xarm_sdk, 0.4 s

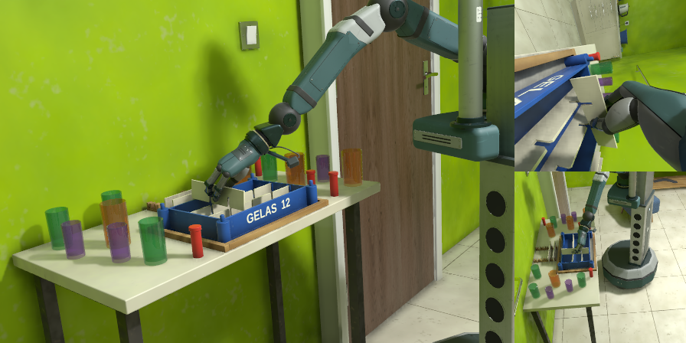R 125 745 80, 46 39 -80, -51 85 13, 0, tips 15 40 124, 21 54 125, 4 55 125. Base. Camera -1086 1084 411, 92 -33 -22, -36 -93 -8
arm.set_servo_cartesian([125.5, 744.6, 79.8, 170.9, 36.2, -154.4])
arm.set_gripper_position(0)
arm.move_thumb(15.1, 39.6, 124.3)
arm.move_index(21.0, 54.2, 125.3)
arm.move_middle(4.2, 54.6, 124.8)
base.move(0.0, 0.0, 0.0)

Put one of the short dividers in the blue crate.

arm.set_servo_cartesian([123.6, 744.3, 73.6, 171.2, 35.7, -154.2])
arm.set_gripper_position(2)
arm.move_thumb(16.4, 48.5, 121.3)
arm.move_index(20.6, 48.8, 123.4)
arm.move_middle(4.3, 52.0, 123.6)
